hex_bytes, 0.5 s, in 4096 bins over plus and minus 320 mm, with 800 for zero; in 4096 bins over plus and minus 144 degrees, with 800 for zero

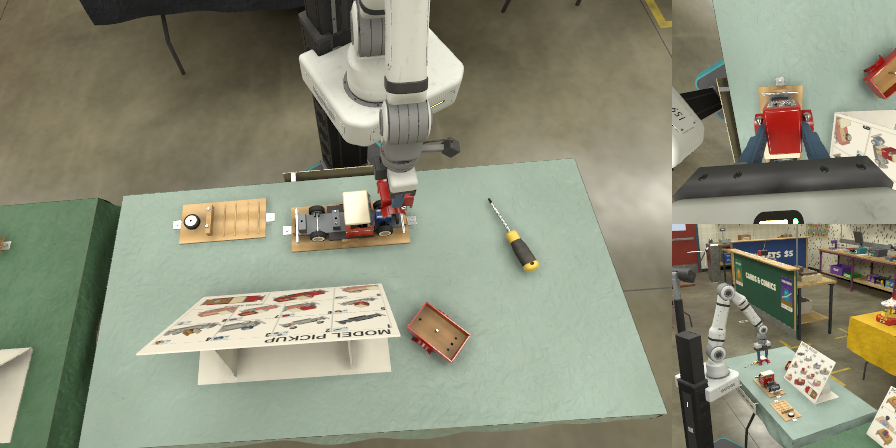R 80 713 381, 1 100 -1, 11 -1 -99, 48. Base. Camera 892, -5 92 40, 100 6 0

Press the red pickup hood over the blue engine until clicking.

7D37C7962801801828A7E800800800
